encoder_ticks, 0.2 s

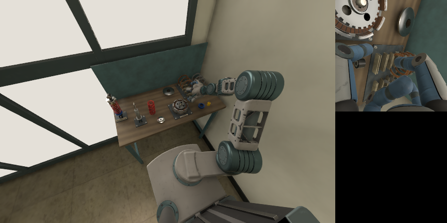R joints 109 -81 30 113 -23 -5 8, 532 -281 130, 73 6 -68, 61 -50 61, 103, tips 0 -60 157, 22 0 158, 0 62 158, 24 0 98. Torso joints 573. Base. Camera 7 135 750, 54 -23 -81, -39 -92 0
3284,1121,2386,3332,1790,1993,2143,103,0,-60,157,22,0,158,0,62,158,24,0,98,573,0,0,2048

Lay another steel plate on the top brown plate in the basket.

3312,1160,2498,3191,1731,2020,1798,103,0,-60,157,22,0,158,0,63,158,23,0,99,576,0,0,2048
